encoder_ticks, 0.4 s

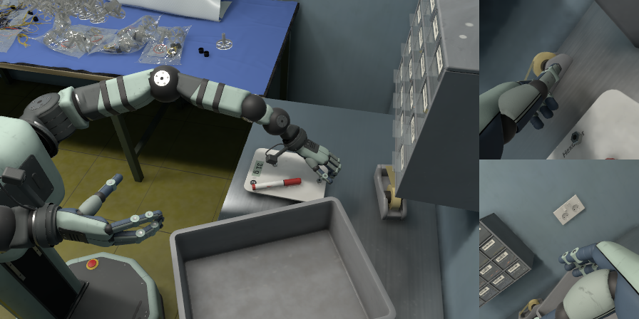R joints 147 50 77 134 50 27 67, 472 -61 383, 47 88 -7, 87 -47 -13, 81, tips 13 -10 103, 18 89 104, 3 90 105, -11 90 102. L joints 105 31 48 46 26 -14 -58, 735 339 47, 16 -1 -99, -99 5 -16, 0, tips 54 -80 67, 19 -68 88, 4 -71 94, -11 -66 88. Torso joints 589. Camera 747 -372 863, -21 65 -73, 96 26 -5
3717,2622,2930,3570,2613,2350,2812,81,13,-10,103,18,89,104,3,90,105,-11,90,102,3237,2400,2597,2573,2347,1893,1384,0,54,-80,67,19,-68,88,4,-71,94,-11,-66,88,589

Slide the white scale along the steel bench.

3718,2623,2930,3571,2613,2349,2813,81,13,-10,103,18,89,104,3,90,105,-11,90,102,3133,2338,2588,2421,2283,1845,1392,0,54,-81,67,19,-68,88,4,-72,94,-11,-66,88,589
